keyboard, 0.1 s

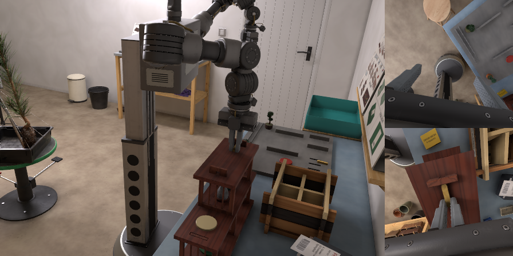R 152 450 887, 0 100 -1, 91 0 -41, 9. L 308 308 1713, 0 100 0, 29 0 -96, 110. Base. Camera 732, 2 40 92, 100 -4 0

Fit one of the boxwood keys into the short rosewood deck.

R> r1 w1 x9
